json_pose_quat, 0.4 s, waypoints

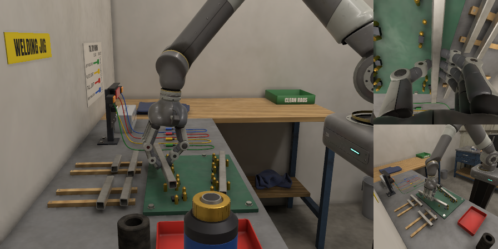R 570 -204 75, 13 2 -99, 98 16 13, 15, tips 0 -20 175, 30 17 178, 0 18 178, -30 18 178. Base. Camera 548 740 417, -5 -97 -25, -100 5 0
{"arm": {"position": [0.570, -0.204, 0.075], "rotation": [0.043, 0.645, 0.762, 0.048], "gripper": 0.015, "thumb": [0.000, -0.020, 0.175], "index": [0.030, 0.017, 0.178], "middle": [0.000, 0.018, 0.178], "ring": [-0.030, 0.018, 0.178]}, "base": [0.000, 0.000, 0.000]}

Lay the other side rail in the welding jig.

{"arm": {"position": [0.562, -0.204, 0.072], "rotation": [0.037, 0.644, 0.763, 0.045], "gripper": 0.000, "thumb": [0.000, -0.003, 0.167], "index": [0.030, 0.007, 0.174], "middle": [0.000, 0.009, 0.175], "ring": [-0.030, 0.008, 0.174]}}
